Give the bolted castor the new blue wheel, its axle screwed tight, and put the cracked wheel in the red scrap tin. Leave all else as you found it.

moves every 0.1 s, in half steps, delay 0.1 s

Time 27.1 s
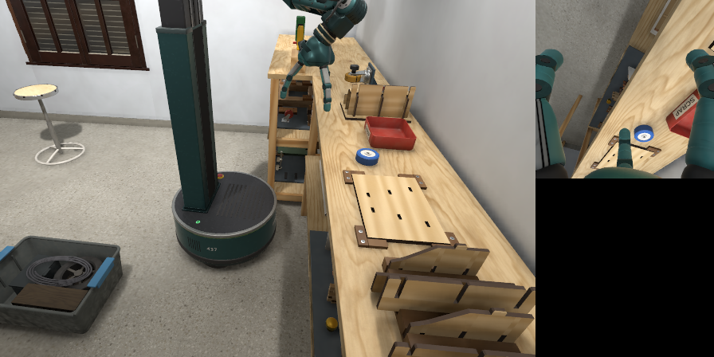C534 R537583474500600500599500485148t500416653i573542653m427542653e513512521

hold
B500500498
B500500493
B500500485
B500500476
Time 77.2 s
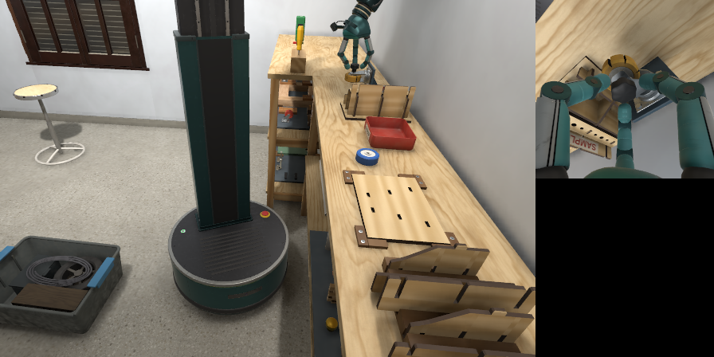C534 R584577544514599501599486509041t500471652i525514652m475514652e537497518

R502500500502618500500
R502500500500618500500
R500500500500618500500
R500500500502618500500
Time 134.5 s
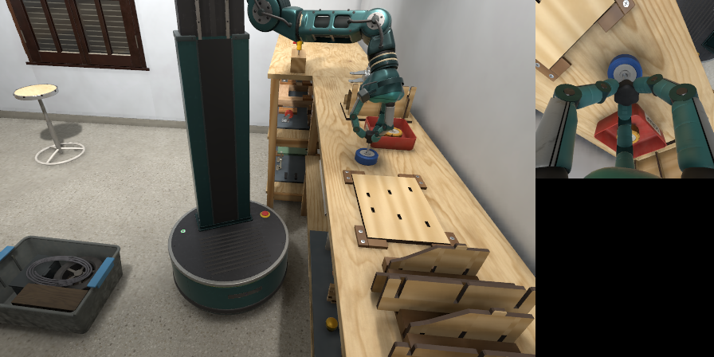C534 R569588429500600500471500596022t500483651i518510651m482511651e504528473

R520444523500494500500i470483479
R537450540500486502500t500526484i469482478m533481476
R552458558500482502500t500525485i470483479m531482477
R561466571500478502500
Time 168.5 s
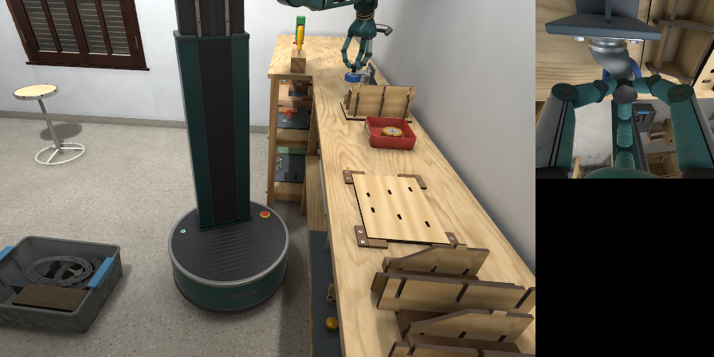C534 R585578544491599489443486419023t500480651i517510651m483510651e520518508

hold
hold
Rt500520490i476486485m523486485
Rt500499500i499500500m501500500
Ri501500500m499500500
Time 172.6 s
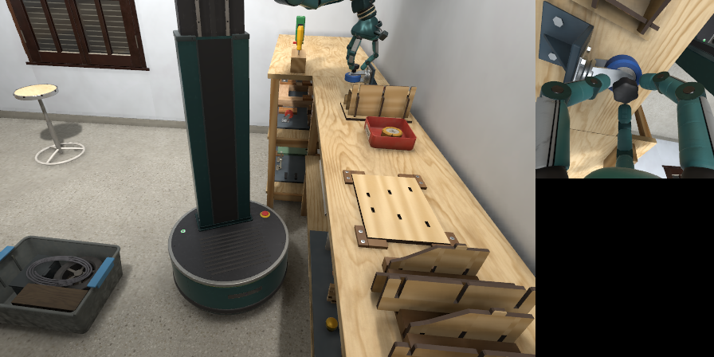C534 R585577544486599502402486513041t500471652i525514653m475515652e518517513

R500500500500484500500m504498500
R500500500t500505500i495497500m505497500
R500500500500502500500t500505500i495497500m505497500
R498500500500510500500t500505500i495497500m505497500
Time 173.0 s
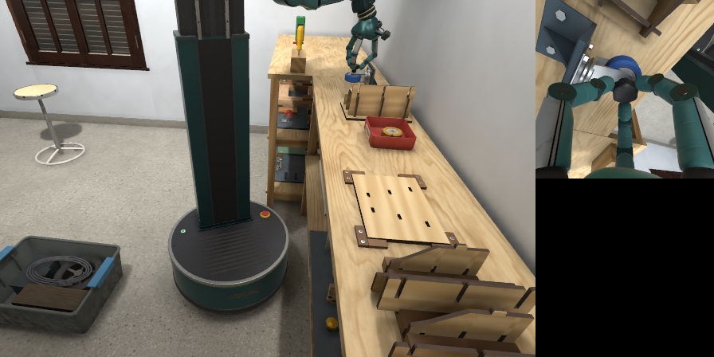C534 R585578544486599500401486504028t500478652i519511653m480512653e518518512

R500500500500528500500t500499500i500500499m505497500
R498500500500550502500t500507497i490494495m510494495
R498502498500580502500t500522489i472484482m526485483
R498500498500604500500t500528484i466480475m532481475
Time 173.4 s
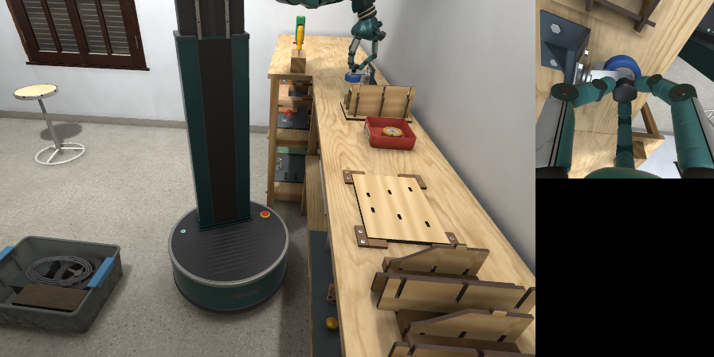C534 R585578544486599504406486530025t500479652i518510652m482510653e519517513

R498500498500614500500t500528483i465480473m533481474
R498500500500616500500t500531481i463478469m536479470
R498498500500618500500t500534478i460476464m539477465
R498498500500618500500t500535476i458476461m541476462
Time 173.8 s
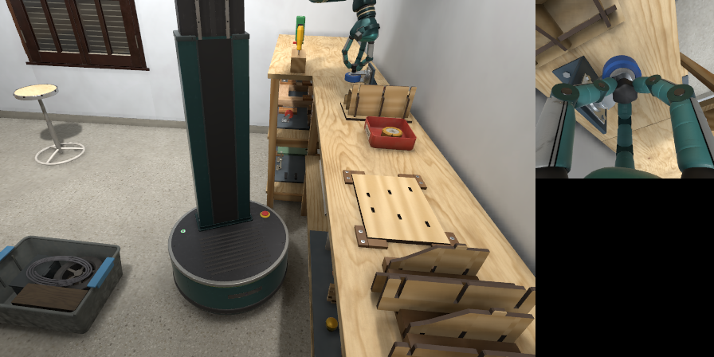C534 R585578544496599514467486593023t500481652i517510652m483510652e526509518

R498498502500618502500
R498498502500618502500
R498498502500618500500
R500498502500618500500
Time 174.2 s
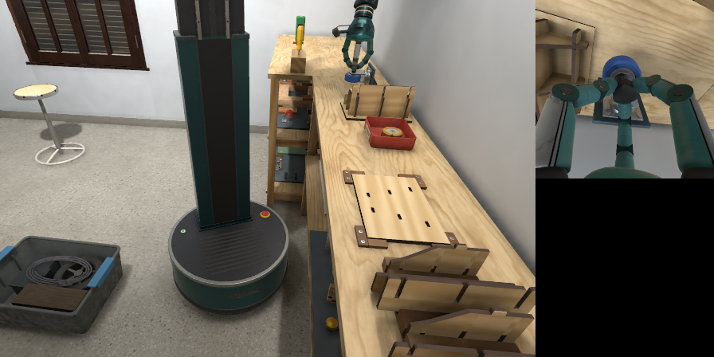C534 R584578544506599513539486591022t500481651i517510652m483510652e532501521

R501498504502618500500
R501498504502618500500
R503498504502618500500
R503498504502620500500
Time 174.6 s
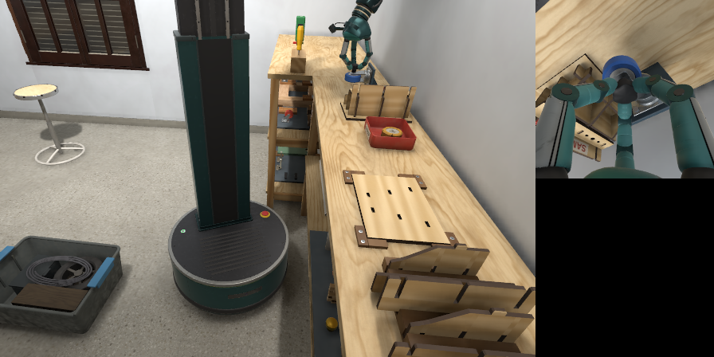C534 R584578544514599502597486520022t500481651i517510652m483510652e538495519

R502498502502618500500
R504498501502618500500
R504498501502618498500
R504498501500618498500
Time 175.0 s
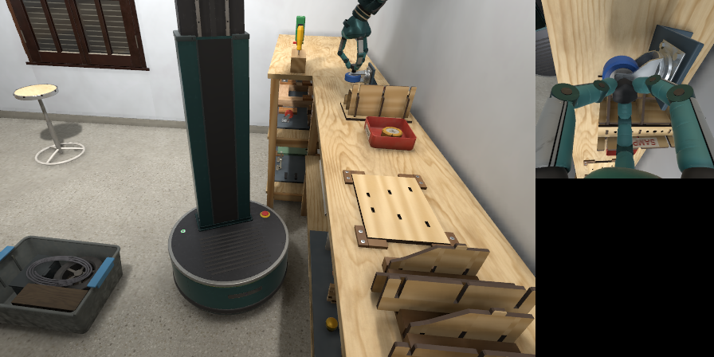C534 R584578544511599492585486449022t500481651i517510652m483510652e535502514

R504498499500618498500
R504498499500618498500
R504498499502618498500i459475462
R504498499500616498500
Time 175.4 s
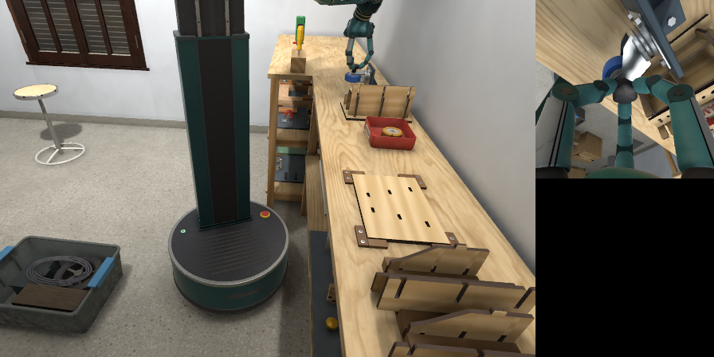C534 R585578544500599486507486401022t500481651i517510652m483510652e525514509

R502498498500612498500
R502498500500598498500
R502498500500562498500
hold
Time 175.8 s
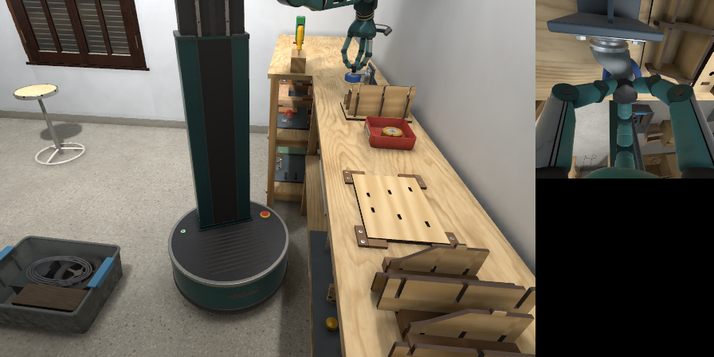C534 R585578544492599489444486418022t500481651i517510652m483510652e520518508

R500498500500504500500
hold
Rt500527484i467480474m533480474
Rt500510496i487492494m513492494
Rt500499500i500500501m500500501
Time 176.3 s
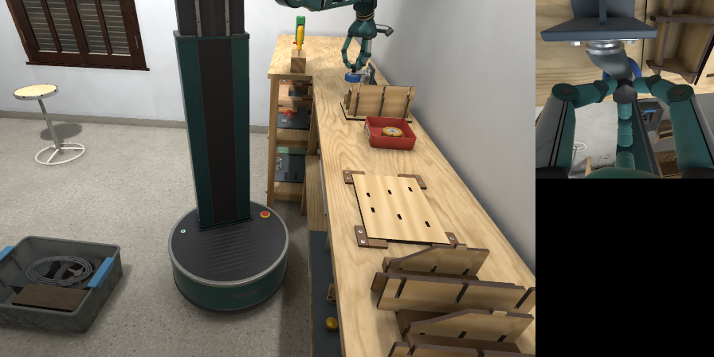C534 R585578544492599489442486420023t500481651i517510652m483510652e519518508

Rt500499500i501500500m499500500
R500500500500496500500t500499499i501501499m499500499
R500502500500492500500t500499499i501501499m499500499
R498502500498488502500t500494500i505503499m496502499
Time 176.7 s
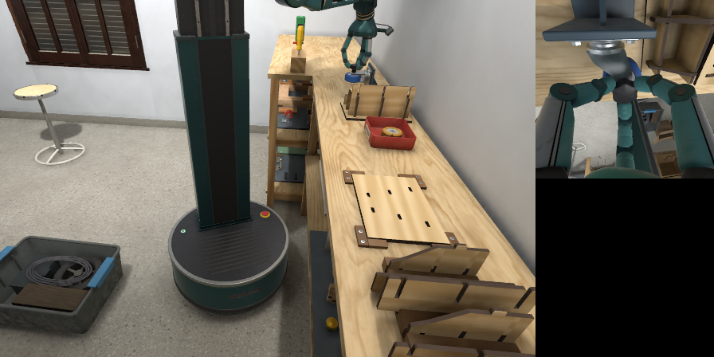C534 R585578544493599489443487419028t500478651i519511652m480512653e520518508

R498500500498470502500t500494501i506503500m495503499
R498500500500448500500
R498500498500420500500m498501500
R498500498500396500500t500499500
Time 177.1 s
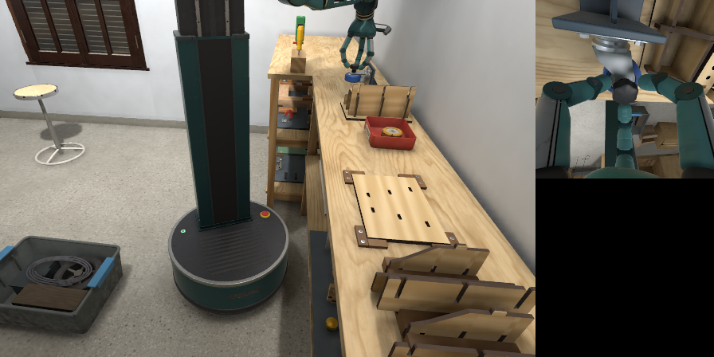C534 R585578545495599487461486409039t500473652i524514652m476514652e521517508

R498500498500386502500t500499500
R498500500500382502500
R498500500500382500500
R500500500500382500500
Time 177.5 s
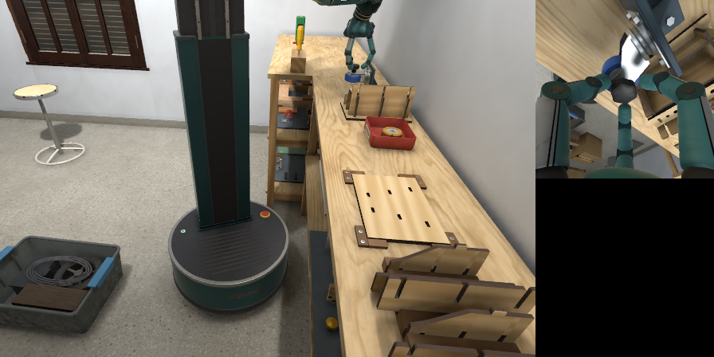C534 R585578544507599487547486413041t500472652i525514652m475514652e530509511

R500498500500382502500
R500498500500384502500
R498498498500382500500
R498498498500382500500
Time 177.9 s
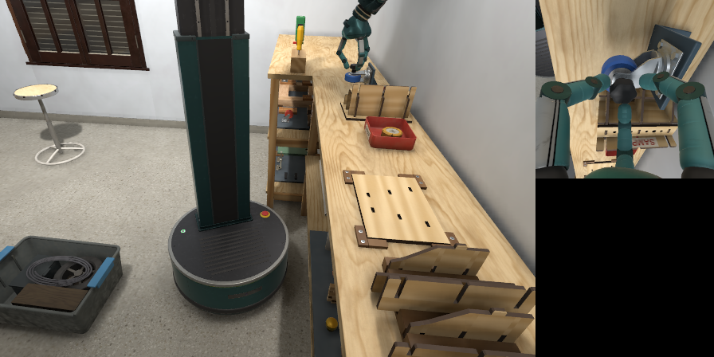C534 R585578544514599497596486478041t500472652i525514652m475514652e537499516

R498498498500382500500
R500498500500382500500
R500500500498382500500
R500500500498382500500
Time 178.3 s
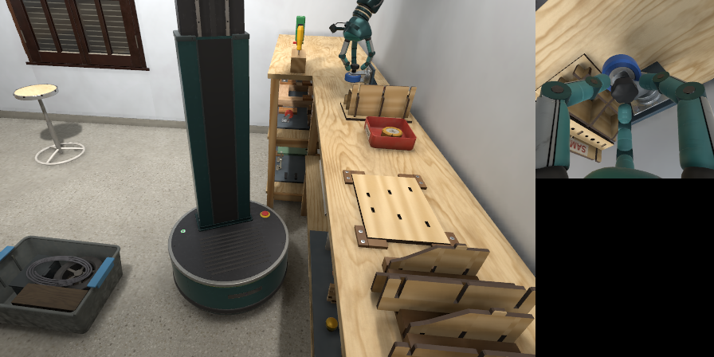C534 R585578544512599508586485549041t500472652i525514652m475514652e538495520

R500500500498382500500
R500500500500384500500
R502500500500382498500
R500500500500382498500
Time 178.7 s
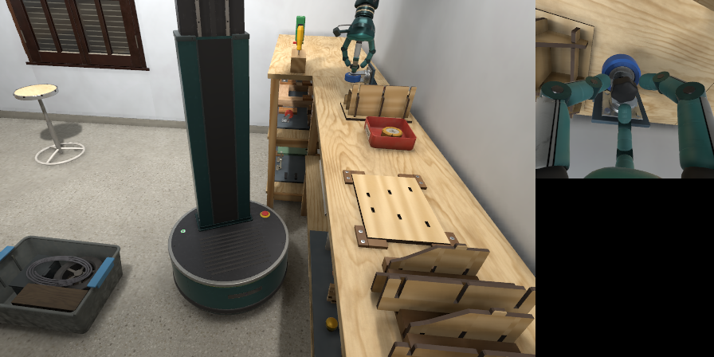C534 R585578544501599514509486599041t500472652i525514652m475514652e530504520

R500500500500382500500
R500500500500384500500
R500500500500382498500
R500500502500384498500
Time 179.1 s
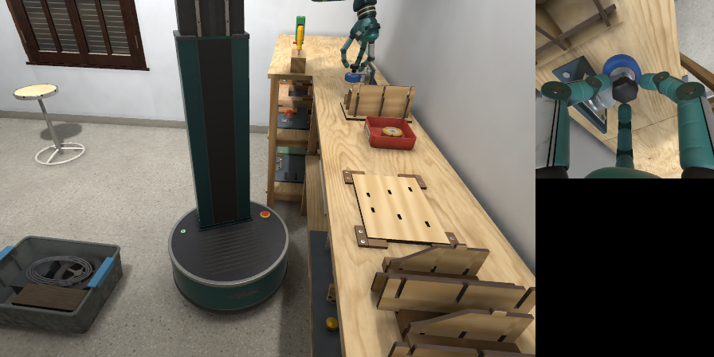C534 R585578544490599510432485572041t500472652i525514652m475514652e522513516

R500500500500392500500
R500500500500404500500
R502500500502440498500
hold
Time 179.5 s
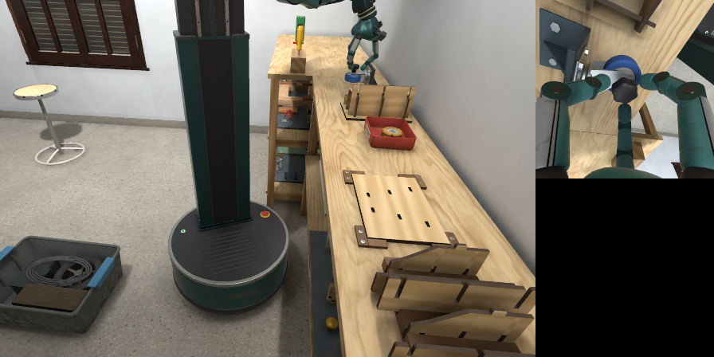C534 R585578544486599501402486514041t500472652i525514652m475514652e519517513

R500500500
hold
hold
hold
R500500498500498500500t500504500i496498500m503498500
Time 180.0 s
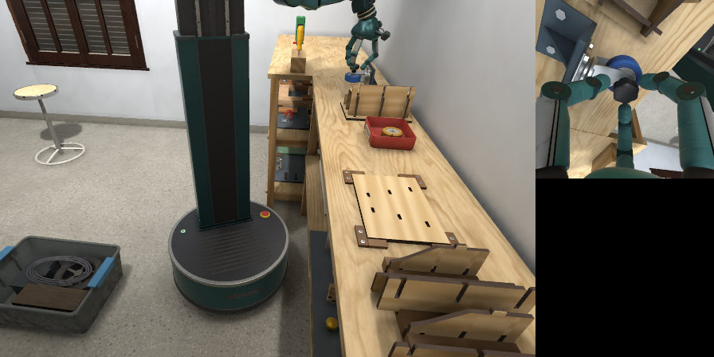C534 R585578544486599501401486504041t500472652i525514652m475514652e518518512

R498500498500494500500
Rt500504500i496498500m503498500
R500500500500500500500t500504500i496498500m503498500
R500500500500504502500t500504500i496498500m503498500
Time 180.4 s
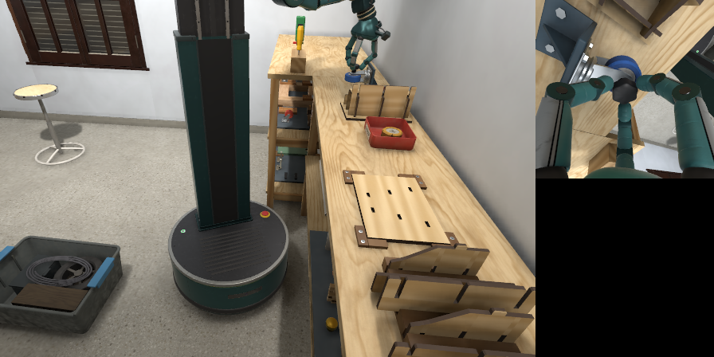C534 R585578544486599500401486502031t500477652i521512652m479512652e518518512

R500500500500510500500t500504500i496498500m503498500
R500500500500528500500t500499500i498499500m503498500
R498500500500550500500t500501500m501500500
R498500498500580502500t500515493i481489490m517490491
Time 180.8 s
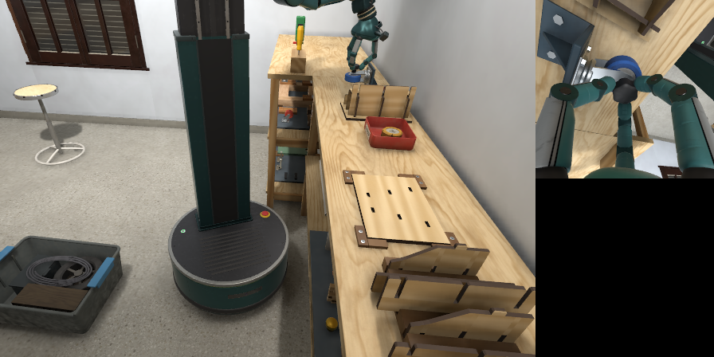C534 R585578544486599503403486521028t500478653i519511653m481511652e518517513

R498500498498602500500t500528485i467481476m532482478
R498500500498614500500t500529483i466480474m533481475
R498498500500618500500t500531481i464479470m536479471
R498498500500618500500t500534478i461477465m538478467
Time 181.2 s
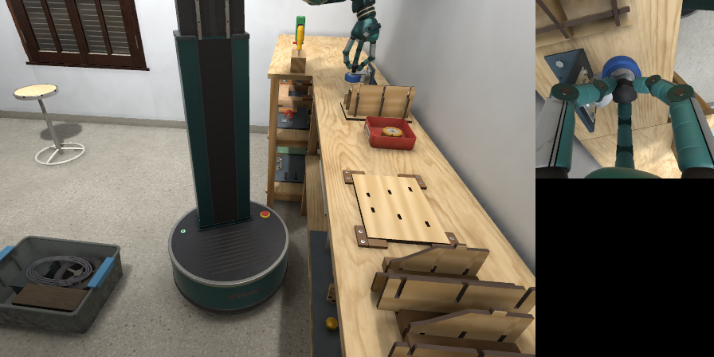C534 R584578544491599511438486577023t500480652i517510652m483510651e522513516

R498498500500618500500t500535476i460477462m540477464
R498498500500618502500
R500498502500618502500i460477463
R500498502500618502500
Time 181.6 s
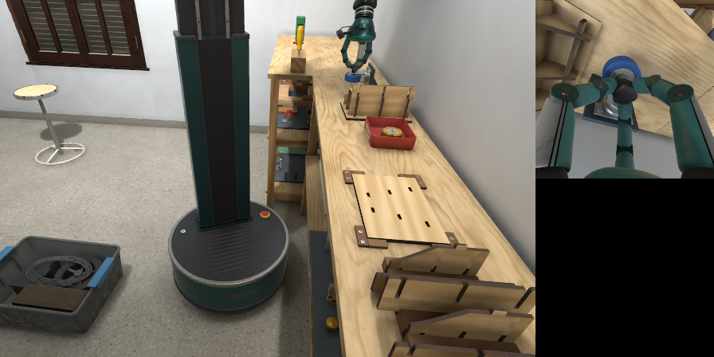C534 R584578544504599513528486595022t500481651i517510651m483510651e532501521

R500498502500618500500
R500498502502618500500
R500498502502618500500
R500498502502618500500
